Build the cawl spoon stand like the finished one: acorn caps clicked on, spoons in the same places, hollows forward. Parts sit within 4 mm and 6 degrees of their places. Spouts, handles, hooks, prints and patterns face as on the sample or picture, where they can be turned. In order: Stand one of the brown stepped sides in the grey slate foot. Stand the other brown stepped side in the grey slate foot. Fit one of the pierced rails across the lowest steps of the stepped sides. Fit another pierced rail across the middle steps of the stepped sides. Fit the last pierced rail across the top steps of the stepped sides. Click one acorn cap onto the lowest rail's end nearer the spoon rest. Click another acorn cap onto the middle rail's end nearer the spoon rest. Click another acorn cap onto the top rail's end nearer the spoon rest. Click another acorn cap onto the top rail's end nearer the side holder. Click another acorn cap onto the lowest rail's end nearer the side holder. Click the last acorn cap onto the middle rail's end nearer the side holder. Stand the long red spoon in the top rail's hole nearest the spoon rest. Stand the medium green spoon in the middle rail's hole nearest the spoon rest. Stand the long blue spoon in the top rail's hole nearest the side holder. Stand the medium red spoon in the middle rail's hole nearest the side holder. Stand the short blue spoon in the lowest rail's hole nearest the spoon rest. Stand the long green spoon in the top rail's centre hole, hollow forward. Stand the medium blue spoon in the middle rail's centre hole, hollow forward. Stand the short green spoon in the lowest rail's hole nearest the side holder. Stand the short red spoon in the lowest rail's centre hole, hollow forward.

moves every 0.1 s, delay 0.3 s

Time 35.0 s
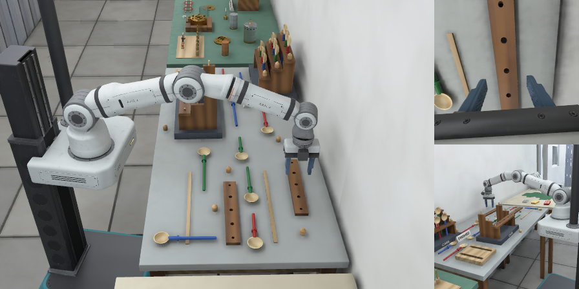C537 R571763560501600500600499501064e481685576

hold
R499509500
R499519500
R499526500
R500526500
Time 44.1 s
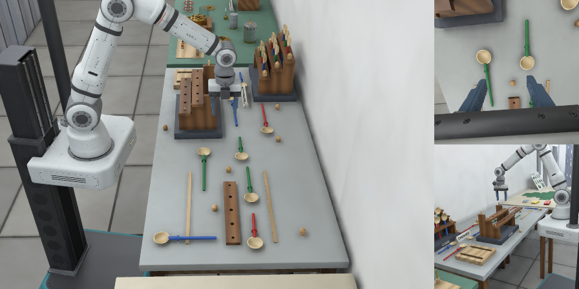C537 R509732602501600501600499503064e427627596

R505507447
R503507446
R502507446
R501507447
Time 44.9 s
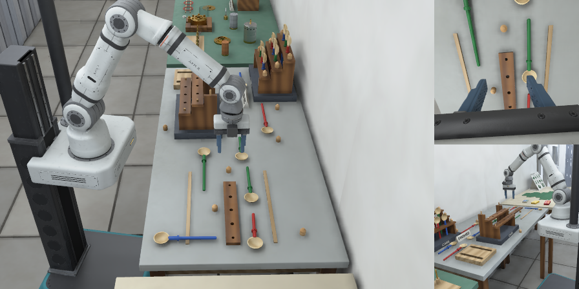C537 R514738556501600500600499503064e435632579

R501531460
R501541473499501500500
R500543485
R500536494
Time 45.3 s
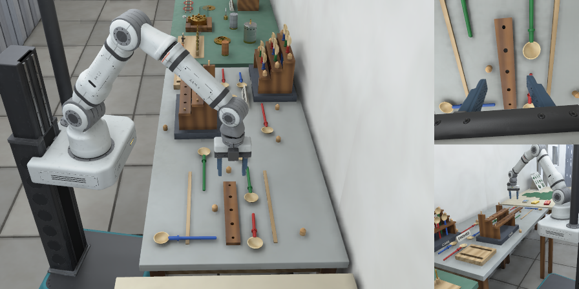C537 R514745534501600500600499503064e440637569

R499522499
R500509501
hold
R500500500
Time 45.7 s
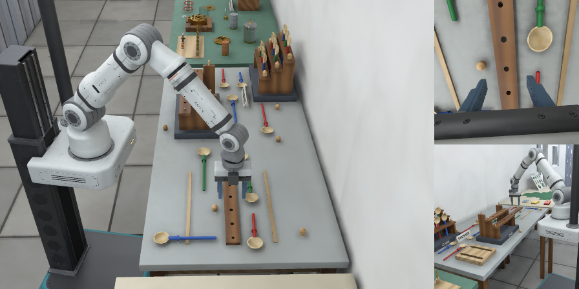C537 R514762528500600500600500502064e448645562

hold
R499505500
R499514500
R500523500
R500528500
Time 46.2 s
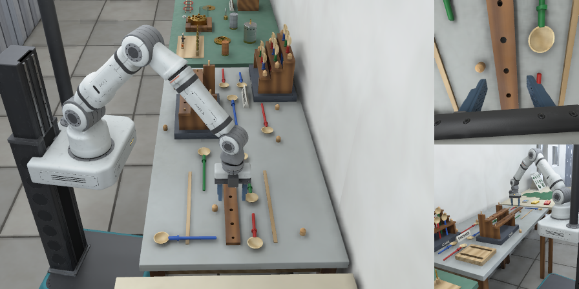C537 R514763528501600499600499502064e449646561

R500526500
R500520500
R500512500
R499506500
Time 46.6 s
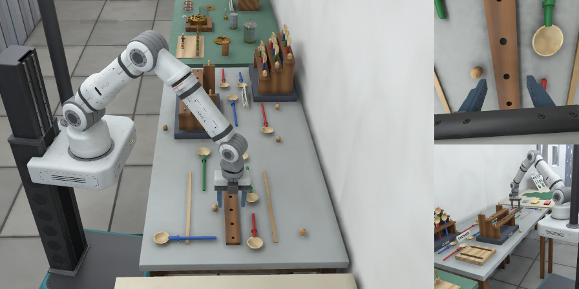C537 R514772529501600499600499502064e452650559

hold
hold
R500499500500500500460
R500499500500500500460
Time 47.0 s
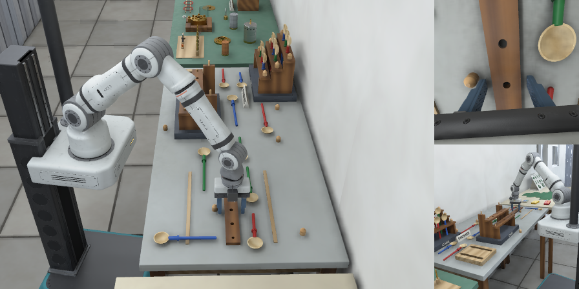C537 R514778529501600499600499502064e455653558

R501499500500500500460
R500500500500500500460
R500500500500500500460
R500500500500500500490
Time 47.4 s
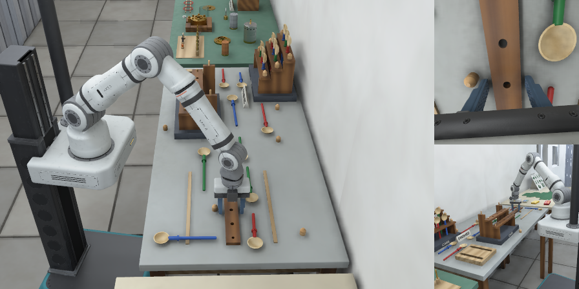C537 R514778528501600499600499502054e455653558

R500494500500500500490
R500482500500500500490
R499471510
R498466526
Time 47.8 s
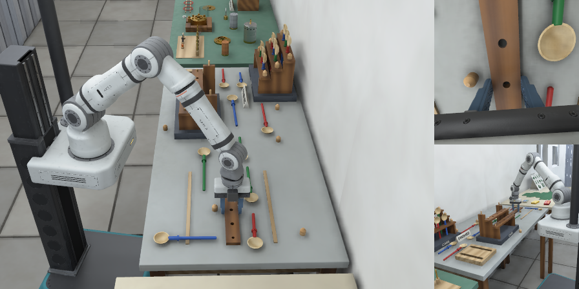C537 R514778528501600499600499502044e455653558

R498466538
R498468544
R498470546
R498470546
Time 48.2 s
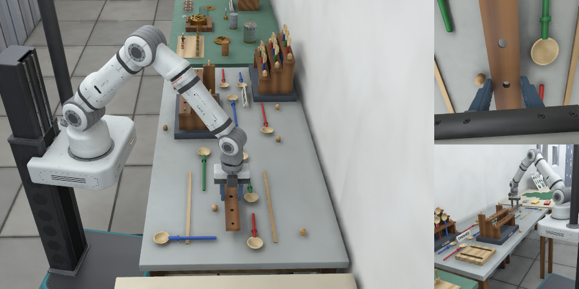C537 R514766536501600499600499502044e450647563

R498470546
R498470545
R498470545
R498470546501499500500
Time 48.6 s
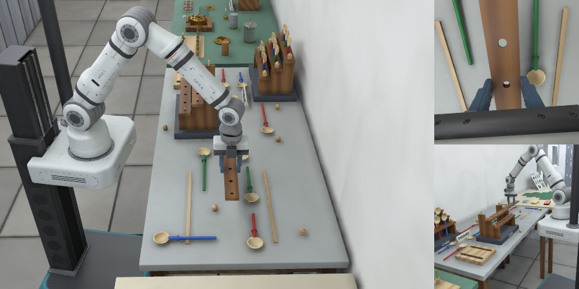C537 R513751558501600499600499502044e441636577

R498471546
R498472546
R497473547
R495473547
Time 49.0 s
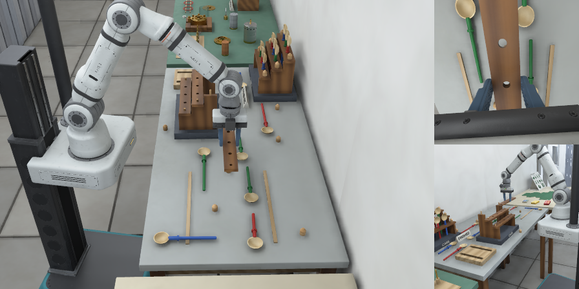C537 R512740575501600500600499503044e435631584

R494474548
R493476548
R492478549
R491480550
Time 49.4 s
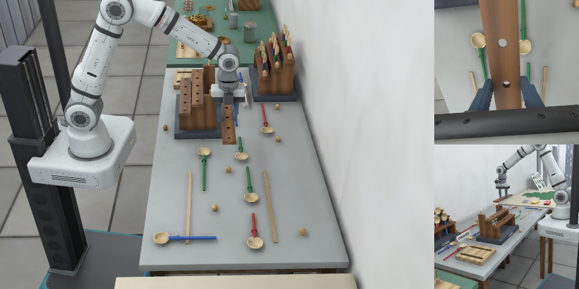C537 R511728595501600500600499503044e428628592

R490481550
R489482550
R488484550
R488484550
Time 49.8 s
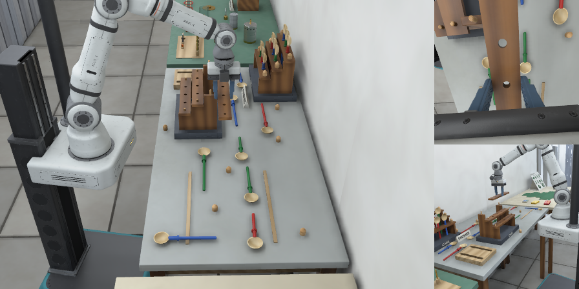C537 R507719617501600500600499503044e423626598

R487484550
R487484551
R487487551
R487491551
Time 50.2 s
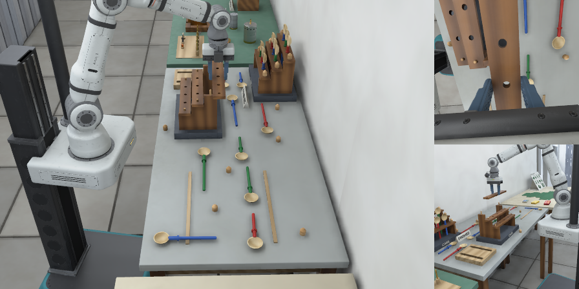C537 R501711641501600500600499503044e419625606

R489504546
R491523537500499500500
R494535523
R497533510
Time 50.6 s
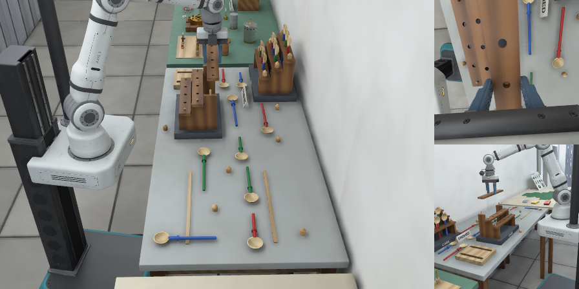C537 R496707661501600500600499503044e419626611

R499522502501500500500
R500509500
R500502499
hold
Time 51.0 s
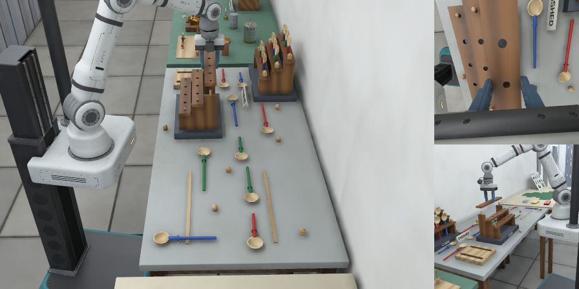C537 R494721669501600500600499504044e424629618

hold
hold
R500506500
R500512500
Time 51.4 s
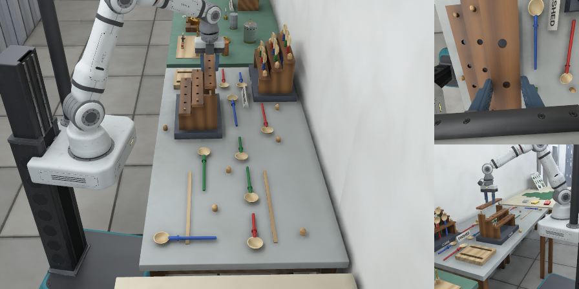C537 R494722669501600501600499504044e424629618

R500512500
R499509499
R499509499
R500512500
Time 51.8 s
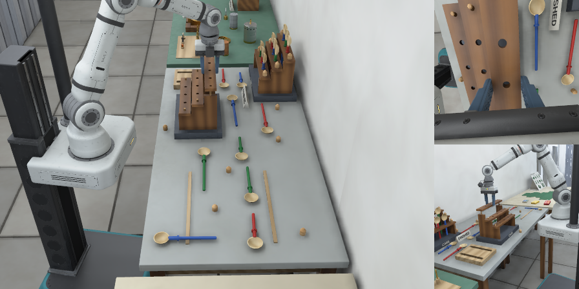C537 R494726669500600501600499504044e425630619

R500511500
R500509500
R500505500
hold
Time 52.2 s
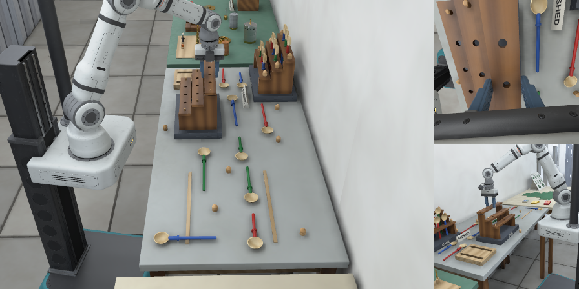C537 R494730669501600501600499504044e426631619

hold
R500501500499500500511
hold
hold
hold
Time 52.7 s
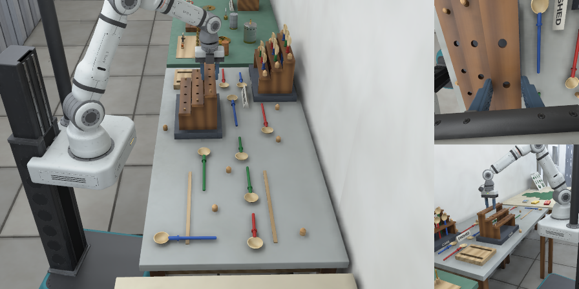C537 R494732669501600501600499504044e426631620

R500493499
R500481500500499500500
R501471494500497500500
R503467482500493500500
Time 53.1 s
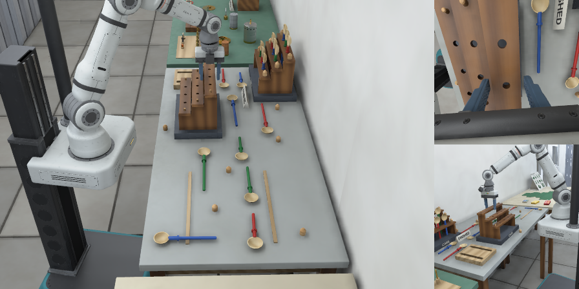C537 R494732669501600500600499504055e427631620

R507475468500491500483
R509491456500490500500
R511504450500490501500
R511508449500490500500
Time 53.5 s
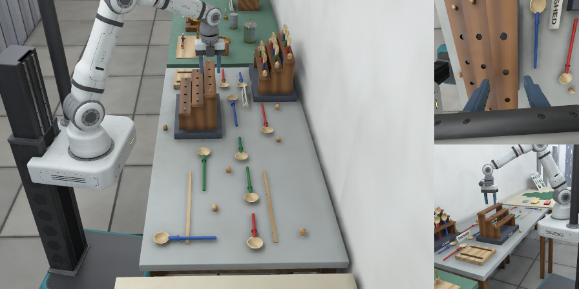C537 R495721666501600500600499509055e423629616

R511508449500490500500
R510507449500490500500
R511508449500490500500
R511508449499490500500
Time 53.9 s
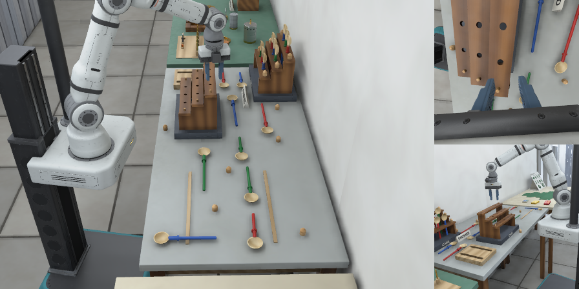C537 R499721645500600500597499524038e421626608

R511508449499490500500
R511508449499490500500
R510510449500490500500
R510512450500490500500
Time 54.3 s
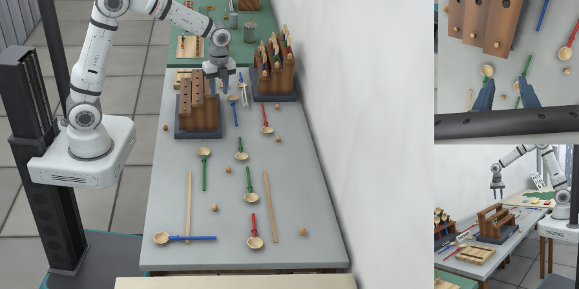C537 R504724623500600500592499538038e422626601

R510518453500490500500
R510525456499489500500
R508533462499489499500
R506540469500490499500
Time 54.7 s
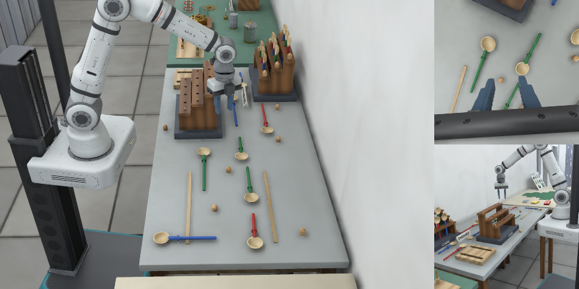C537 R509729599500600501585499553038e428627593

R504545478500490500500
R503549486499490500500
R502545493499492500500
R500535497500495499500
